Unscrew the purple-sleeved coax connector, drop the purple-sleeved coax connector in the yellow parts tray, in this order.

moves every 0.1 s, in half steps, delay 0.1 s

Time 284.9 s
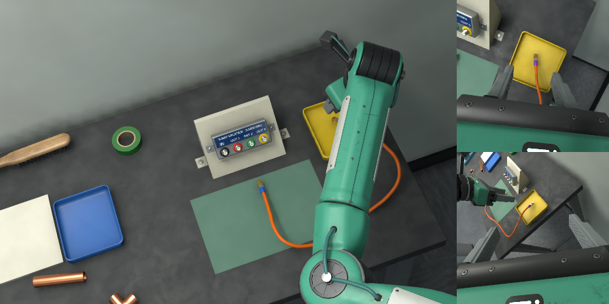C560 R572780482422561485512538592110e697790487 L518810452480593532585500552059e508773344

done
